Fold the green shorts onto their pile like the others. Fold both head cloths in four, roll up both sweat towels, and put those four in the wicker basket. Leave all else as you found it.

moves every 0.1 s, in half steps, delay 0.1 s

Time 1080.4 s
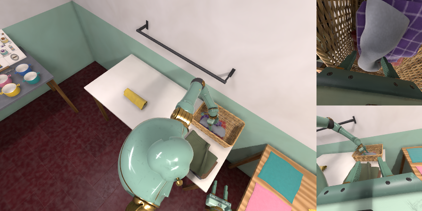C559 R600735266541520589591500458048e522723170 L636804381528591471564505577072e577696412

L493472510
L493470510501500498503
L493470510503500499500
L493472510503500499500
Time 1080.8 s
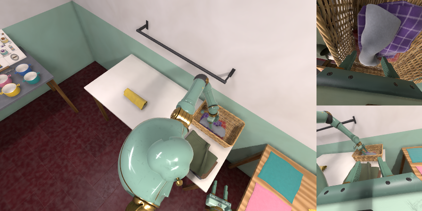C559 R600735266541520589591500458048e522723170 L635798383529591472564503577075e580686411

L492472512
L491472513501500498500
L491474513
L491474513
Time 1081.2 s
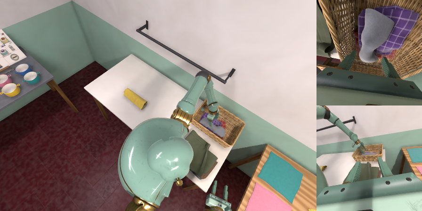C559 R600735266541520589591500458048e522723170 L633792386531591473564501577075e579679411

L489474512
L488476514503500499500
L487476516
L488476514
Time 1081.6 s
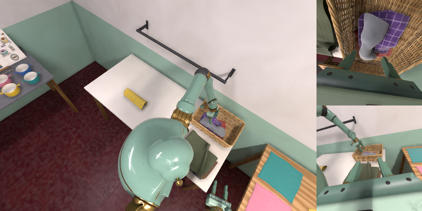C559 R600735266541520589591500458048e522723170 L631787389531591474564500577075e576673412

L489480512
L490486511
L495490506
L496494503
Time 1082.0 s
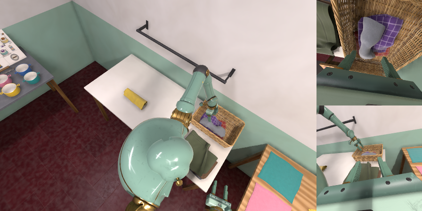C559 R600735266541520589591500458048e522723170 L628783392531591474564500577075e573671412

hold
L499498502
hold
hold
hold
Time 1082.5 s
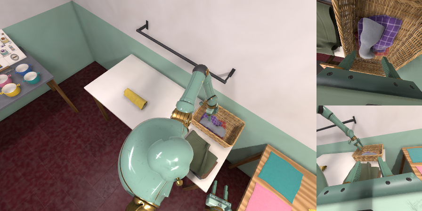C559 R600735266541521589591500458048e522723170 L628782392531591474564500577075e573670412

B497501500
B491502501
B484503502
B477504502
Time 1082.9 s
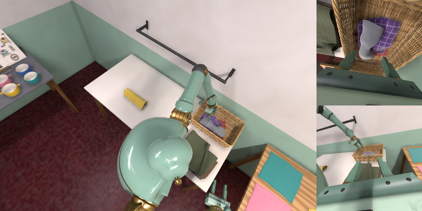C559 R597736268541520589591500458048e519723172 L625782394531592474564500577075e569670415

B470506502
B465507503
B460508504
B454509504
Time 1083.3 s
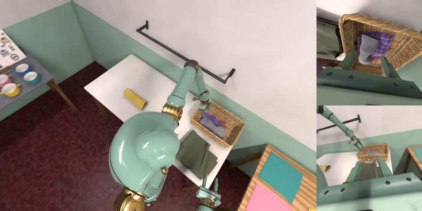C559 R584735278540520589591500459048e508723181 L611782405531592474563500577075e555670424

B449510504
B445510505
B442511505
B440512505
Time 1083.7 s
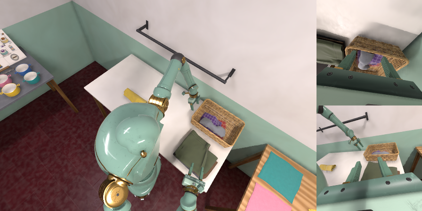C559 R564735294539520590592500460048e490723196 L590782420531591475562500578075e533670439

B437512505
B436512506
B435512506
B435512505
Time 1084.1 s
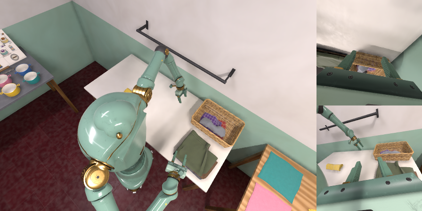C559 R541735311537520591592500462048e468723212 L564782439532591475561500579075e507670456

B436512505
B438512506
B440512506
B443511505
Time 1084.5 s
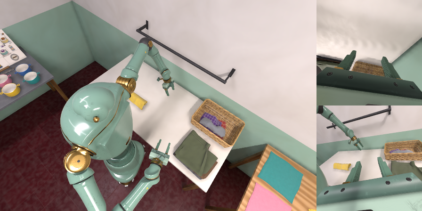C559 R517735328536521591593500463048e446723228 L538782456532591476560500580075e481670473

B447510504
B451510504
L501500498 B455509504
B461507503
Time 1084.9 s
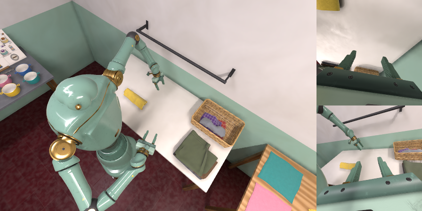C559 R498735342535521592594500465048e428723240 L518782469533591476559500581075e461670485

B467506503
B472505503
B479504502
B486503501
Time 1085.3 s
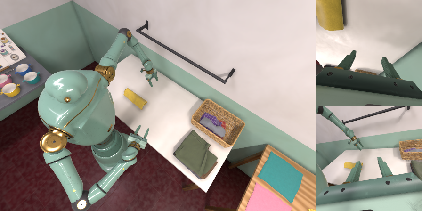C559 R487735349534521592594500465048e418723247 L506782477533591476558500582075e449670492

B492502500
hold
hold
hold
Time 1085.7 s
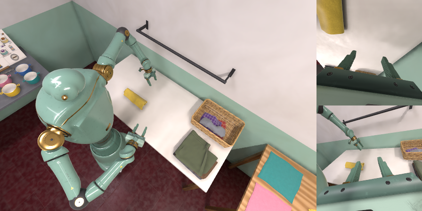C559 R486735350534521592594500465048e417722248 L504782478533591476558500582075e447670494

hold
hold
L496500498500500500503
L490500497500500500504
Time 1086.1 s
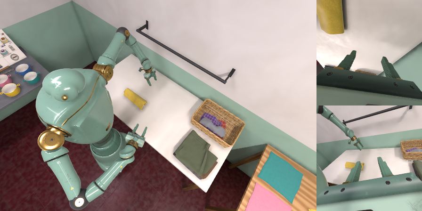C559 R486735350534521592594500465048e417723248 L504782478533591476558500582078e447670494

L480500495
L473498491499502497503
L465500489499504497500
L457504487498504499504
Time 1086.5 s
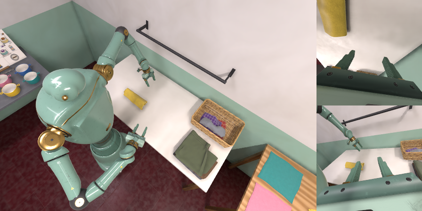C559 R486735350534520592594500465048e417723248 L498782476534591476559500581082e444669494

L454506485498504499500
L454506484498504499503
L456508485498502499500
L457508483497502496503
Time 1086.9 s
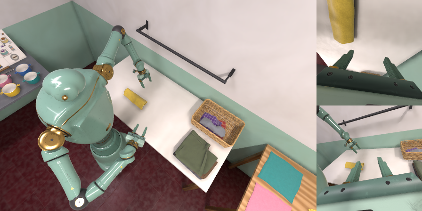C559 R486735350534520592594500465048e417723248 L489784473534590474561500579089e438669496

L457510483497504496500
L459510484498504499504
L459510484498504499500
L460512482498504499503
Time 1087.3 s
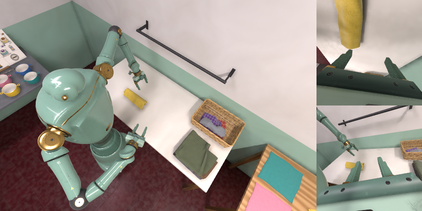C559 R486735350534520592594500465048e417723248 L481786469535589472563500578096e433671497

L460514482499502497500
L458516481497500496503
L456518480496500498500
L458520481496500498503
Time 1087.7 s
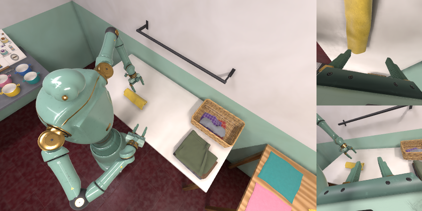C559 R486735350534521592594500465048e417723248 L470790465537588470564500577102e425675499

L461524480
L468526479497500496500
L474528480
L480530486498500499503
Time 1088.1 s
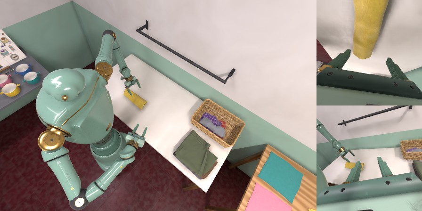C559 R486735350534521592594500465048e417723248 L463796460539587468564499577105e420683500

L488530492e513526502
L492526494e556512499
L496518496e559504498
L498512495e532506498
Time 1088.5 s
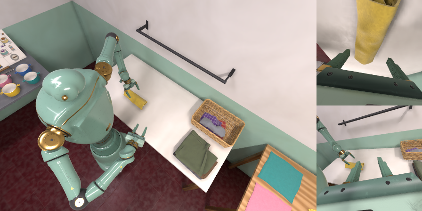C559 R486735350534521592594500465048e417722248 L462802459539586468564500577108e427686500

Le512504499
hold
hold
hold
L500502500
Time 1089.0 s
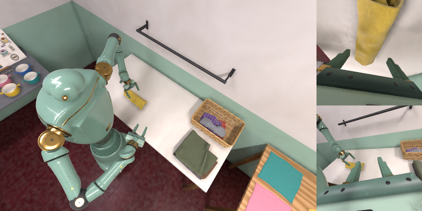C559 R486735350534521592594500465048e417723248 L461802458539587468564500577108e429687500

L499506497e519504498
L502514496e540508496
L503520495e551516492
L503524495e550520490
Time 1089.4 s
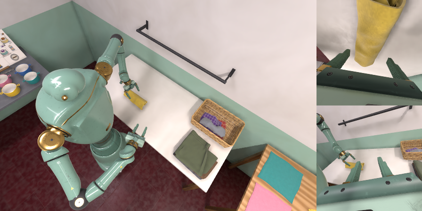C559 R486735350534521592594500465048e417722248 L462805458539587468564500577108e433688499

L500524496
L500526496
L503526495
L504526496
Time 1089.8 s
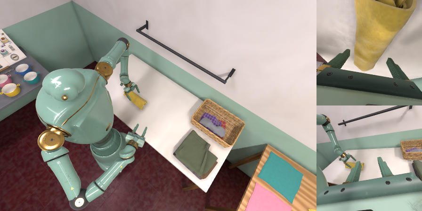C559 R486735350534521592594500465048e417722248 L462810457539586468564500577108e444693497

L504526496
L504524496
L504520497
L501514498
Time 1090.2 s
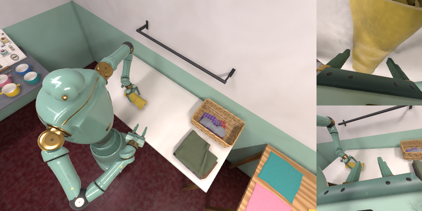C559 R486735350534521592594500465048e417722248 L463817455539586468564500577108e453700493

L500508500e501508498
L500504500
hold
hold
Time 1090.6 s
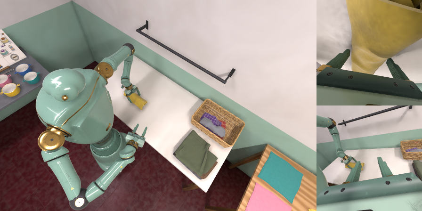C559 R486735350534521592594500465048e417723248 L463818455539586468564500577108e453701492

L500500500500502500492
hold
hold
L500498500
L500498500500498500490
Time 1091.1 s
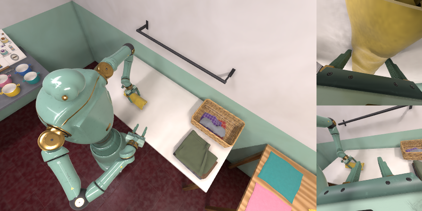C559 R486735350534521592594500465048e417723248 L463818455538586467565500576100e453701492

hold
L500500500500500500490
L502500501
L502498501500500500490
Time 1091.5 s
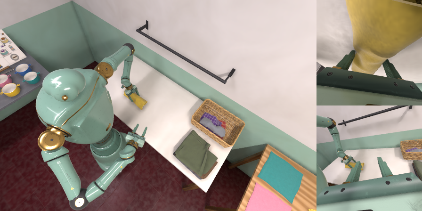C559 R486735350534521592594500465048e417723248 L464818455538587468564500577080e453701492

L501498503
L501500503500500500490e491496504
L501500503500500500490
L501498503500500500490
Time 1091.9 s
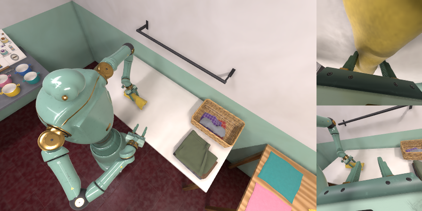C559 R486735350534521592594500465048e417722248 L464818456538587468564500577060e452701493

L502498501500500500490
L501500503
hold
L500500500501500498490
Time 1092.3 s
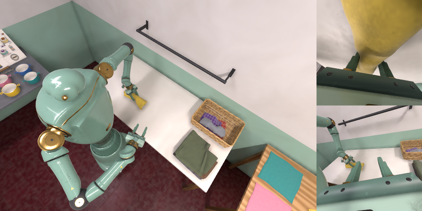C559 R486735350534520592594500465048e417723248 L464818456538587468564501577050e452700493

L500498500501500498490
hold
hold
L500500500500500500490
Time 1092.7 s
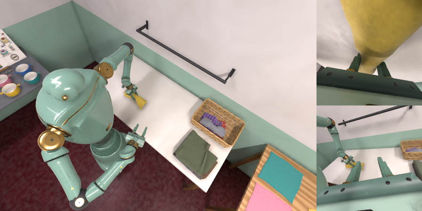C559 R486735350534520592594500465048e417722248 L464817456539586468564500577041e452700493

L500500500500500500490
L500500500500500500490
hold
Le492500503
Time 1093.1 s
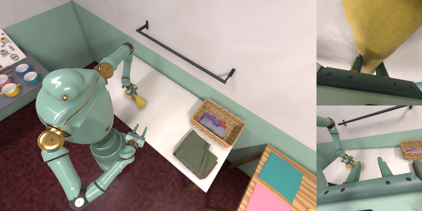C559 R486735350534520592594500465048e417722248 L464817456539586468564500577026e452700493

hold
hold
hold
L500502500500502500490
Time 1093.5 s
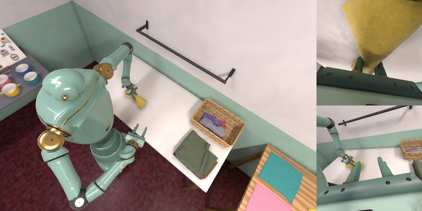C559 R486735350534520592594500465048e417723248 L464817456539586468564500577026e451700494

hold
L501500498500500500490
L501502498500500500490
hold
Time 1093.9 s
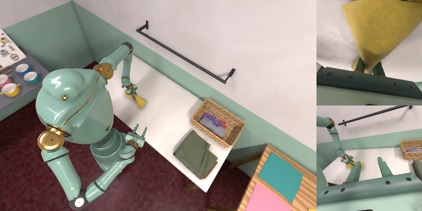C559 R486735350534520592594500465048e417723248 L464817456539586468564500577020e451700494

hold
hold
L501502498499500502490
hold
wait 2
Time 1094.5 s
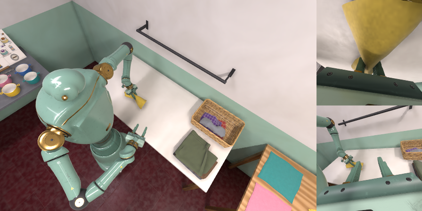C559 R486735350534520592594500465048e417723248 L464817456538587468564500577020e451700494

hold
L499500497
L499496497
L501488498
L501482498
L501476498
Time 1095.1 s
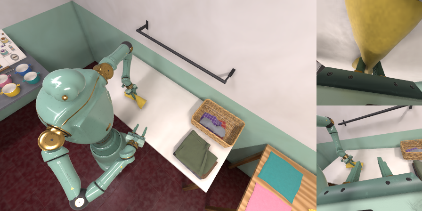C559 R486735350534521592594500465048e417723248 L464815456538587468564500577019e449698495

L501470498
L500468500
L500468500
L502468501
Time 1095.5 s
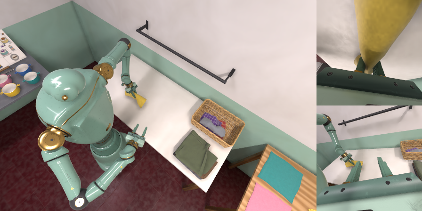C559 R486735350534520592594500465048e417723248 L464808456538587468564500577019e446691496

L504468502
L506468501500502500500
L510468503
L513468505
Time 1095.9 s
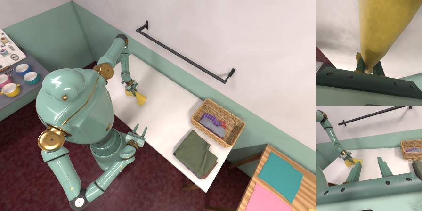C559 R486735350534520592594500465048e417723248 L465802457538587468564500577019e442686497

L513468505500500500500
L515470505
L518472505
L517474506501500503500
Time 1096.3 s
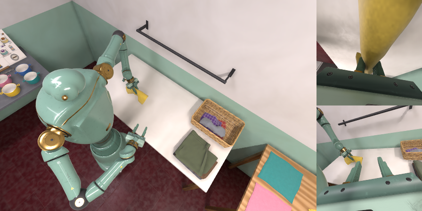C559 R486735350534520592594500465048e417723248 L469795458538587468564500577019e438678498

L517474506
L518476505
L517478506500502500500
L519478507
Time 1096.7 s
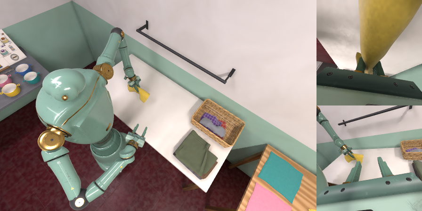C559 R486735350534520592594500465048e417723248 L473789460537588469564500577019e436673497

L523478507
L525478508
L525478508502500501500
L526480506
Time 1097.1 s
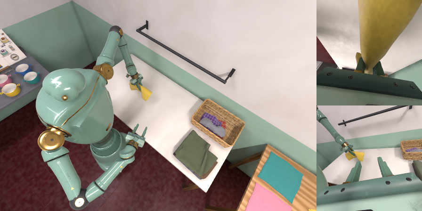C559 R486735350534521592594500465048e417723248 L479785462537588470564500577019e436669496

L526484506
L523486507
L517488506
L512492504
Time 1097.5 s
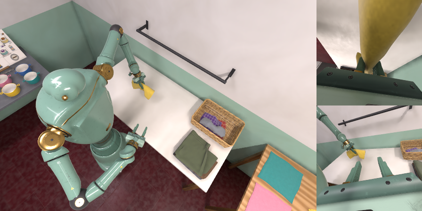C559 R486735350534521592594500465048e417722248 L484781463537588470564500577019e436667496

L506496501
hold
L500498500
hold
hold
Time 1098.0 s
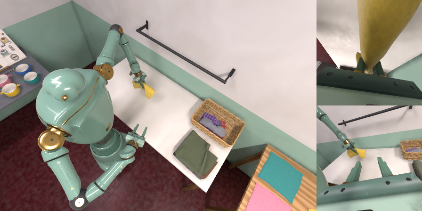C559 R486735350534521592594500465048e417723248 L485781464537588470564500577019e436667496

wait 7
L504498502
L507494504
L515488505499500502500
L521484508499498502500
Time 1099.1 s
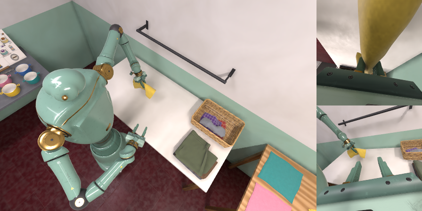C559 R486735350534521592594500465048e417723248 L487780464536588470564500577019e436667496

L526480511500496500500
L531476514
L531476514500498500500
L531476514500496500500
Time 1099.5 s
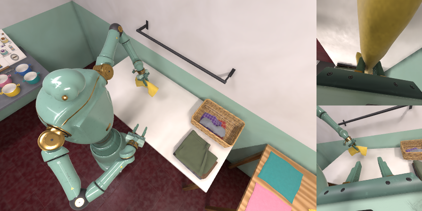C559 R486735350534521592594500465048e417723248 L492776467537588470562500578019e436665495

L532478512500496500500
L532478512500496500500
L531476514500496500500
L531476514500496500500
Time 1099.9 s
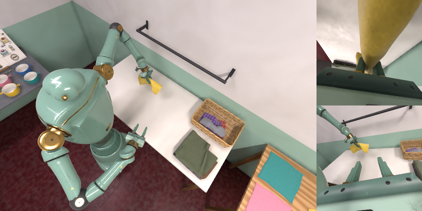C559 R486735350534521592594500465048e417723248 L499771470537588472560500580019e437664494

L528480512500496500500
L524482510
L517486506501498498500
L509492505
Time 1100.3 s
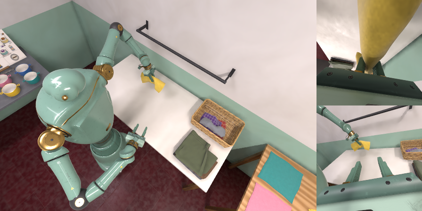C559 R486735350534521592594500465048e417722248 L505767472538588473558500581019e437663494

L503496504500498500500
hold
hold
hold
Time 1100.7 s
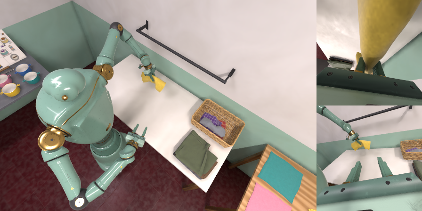C559 R486735350534521592594500465048e417723248 L506766473539588473557500582019e438662494

hold
hold
B502500500
B505499500
B507498499
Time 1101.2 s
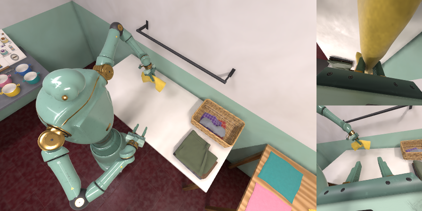C559 R487735350534521592594500465048e418722247 L507766472539588473557500582019e438662493

B508498499
B510498499
B512498499
B514497499
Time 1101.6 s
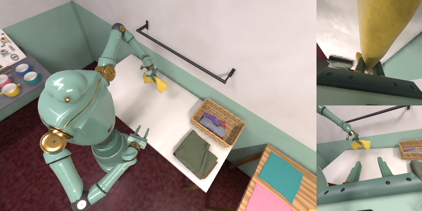C559 R490735347534521592594500465048e421722245 L511766470539588473557500582019e443662491

B516497499
B518497498
B519496498
B520495498
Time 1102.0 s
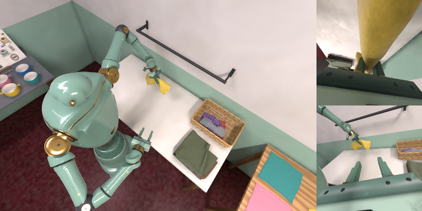C559 R496735343535521592594500465048e426722242 L517766466538588473558500582019e448662488

B522495498
B524496498
B525495498
B526494497
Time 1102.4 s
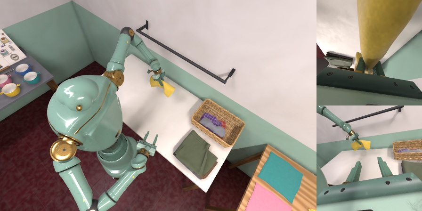C559 R505735337535520591593500464048e433722236 L527766459538588473558500581019e457662482

B528494497
B529494498
B530494498
B531494497
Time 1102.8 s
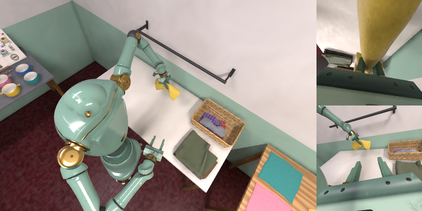C559 R517735328536521591593500463048e445722227 L540766450538588472559500581019e472662473

B532494497
B532494497
B533493497
B534493497
